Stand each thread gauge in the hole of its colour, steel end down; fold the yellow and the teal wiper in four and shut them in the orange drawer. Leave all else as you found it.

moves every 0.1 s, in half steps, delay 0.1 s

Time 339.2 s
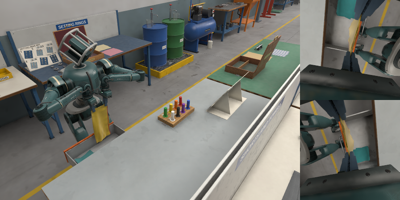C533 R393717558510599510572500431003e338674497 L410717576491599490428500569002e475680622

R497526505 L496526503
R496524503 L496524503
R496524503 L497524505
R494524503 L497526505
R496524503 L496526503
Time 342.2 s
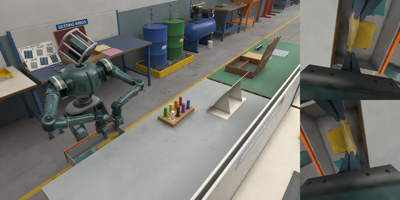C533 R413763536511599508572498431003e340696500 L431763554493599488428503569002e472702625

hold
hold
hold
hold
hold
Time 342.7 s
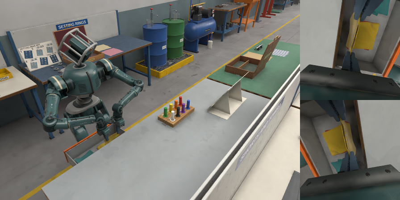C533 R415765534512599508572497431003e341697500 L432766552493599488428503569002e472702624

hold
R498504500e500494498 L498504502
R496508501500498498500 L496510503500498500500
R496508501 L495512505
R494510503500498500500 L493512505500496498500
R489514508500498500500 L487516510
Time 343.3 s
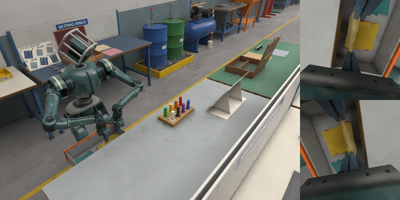C533 R414767534513599508573496432003e340697500 L431767553493599488427503568002e471703624

R482520513500496500500 L480520515500498500500
R478522515 L476520519500498500500
R478522517 L477520521
R478520517500498500500 L476522519500498500500
R476522517 L476522519500498502500
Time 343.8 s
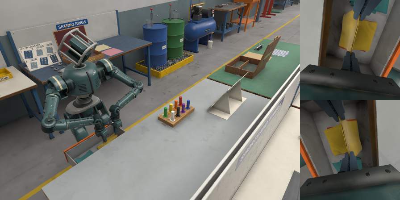C533 R409772538512599508574496433003e338699500 L426772557494599487426504567002e471707625

R476526517500496500500 L476524517500496500500
R478528515500496500500 L476528517
R478530515500496500500 L474530518500496498500
R478530513 L476528517
R476532515498496498500 L474528518498496500500
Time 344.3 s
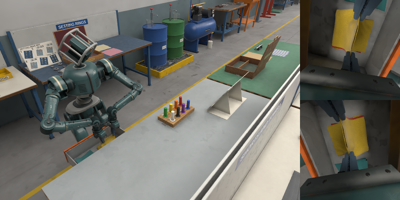C533 R404779542512599508576496435003e335703501 L420779561495599487423505564002e469711626

R478530515 L476530517e492514501
R480528513 L480528515500498498500
R483526508500498500500 L483524510500498498500
R485524508 L485522510
R487522508500498500500 L487522510
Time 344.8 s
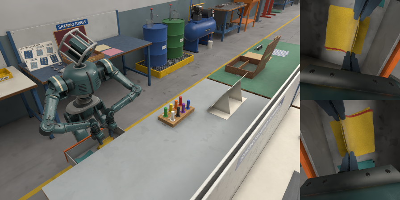C533 R398786545513599508578495437003e332707502 L414787565496599485422506563002e466716626

R487522508 L487522510500498500500
R487522508500498500500 L487520510
R491514505 L491514507
L496506503
hold
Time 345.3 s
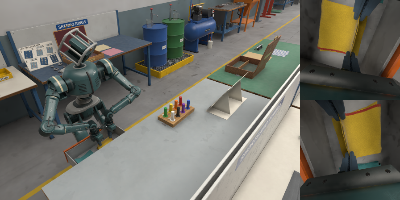C533 R396791547513599508578494438003e330709503 L411791567496599485422506562002e464719627

hold
R500498500500500502524 L500498502502498500524
R498496500 L498496502
R496496503 L495494505502500502500
R495498507 L493496505
R493498507500500502500 L493496505
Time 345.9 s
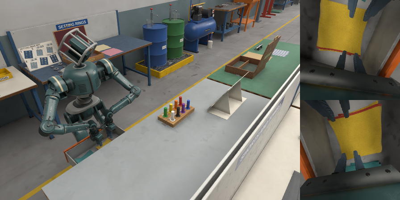C533 R395791547513599508578495438027e330709503 L410790567495599487421504562027e464719627

R493498507 L493498507500500502500
R493498507500500502500 L493498507
R493496507 L493498507
R493492507502500502500 L493492505502500502500
R493486505502500502500 L493486507
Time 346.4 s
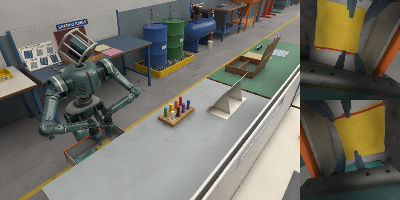C533 R393790549511599508578497438027e330709503 L409790569494599487421504562026e464719627

R493484505503500504500 L493482505502500502500
R493482507 L493482507502500502500
R493482507502500502500 L493484507503500504500
R493480505502500502500e501484494 L495480507
R500460498 L506460499502502502500
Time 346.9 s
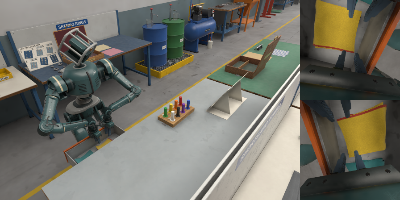C533 R391785551509599510578499438027e329708502 L407785571492599489421500562026e465718627

R508436487500504502500 L517436492
R514424482 L522424485500504500500
R513424480500506500500 L524424485500506500500
R519430479500506498500 L530430482500506498500
R525436476500506498500 L535438479498506498500e520454497
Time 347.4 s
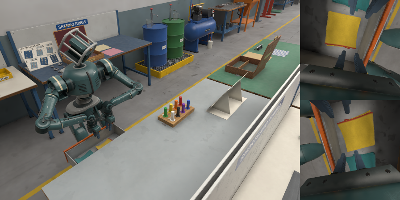C533 R393768547509599510576500435027e329699499 L411768568491599490424500564026e469711626

R529440476498504498500 L537442479498506498500
R531440476498506498500 L539440476498506498500
R529440476498506498500 L539440476498506498500
R527444478498506498500 L537444479500504498500
R518466485 L522466487500502498500
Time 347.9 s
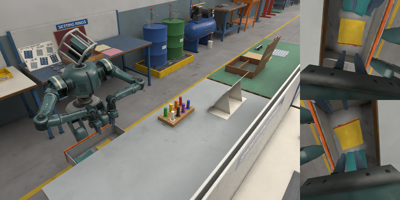C533 R401753541511599508573497432027e330692498 L421753563492599488427503568026e474700626

hold
R500500500 L500500500
hold
R497504505
R477518521498500502500
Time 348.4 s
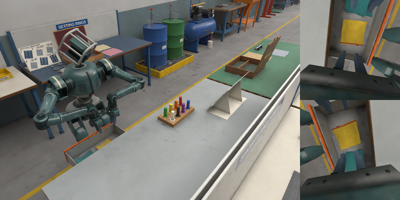C533 R402750540511599508572497431027e331690497 L423750562493599488427503569026e474697626

R455534539495500507500
R444540548495500507500e501516504
R445542552495500507500
R443542552495500509500
R442542550493500509500
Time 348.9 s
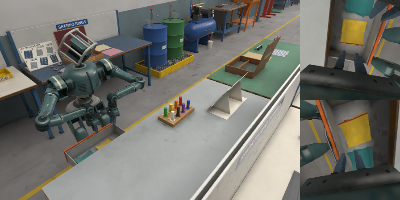C533 R390759551507600504572498431027e331694498 L423750562493599488427503569026e474697626

R442542550493500509500
R446540548495500509500
R455530541
R463520535
R470514530
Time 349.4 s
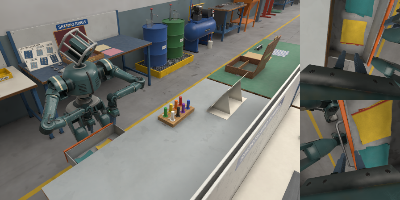C533 R377768562500600500572500431027e334703501 L423750562493599488427503569026e474697626

R473512526
R482508517
hold
hold
hold
R498524500498498498500
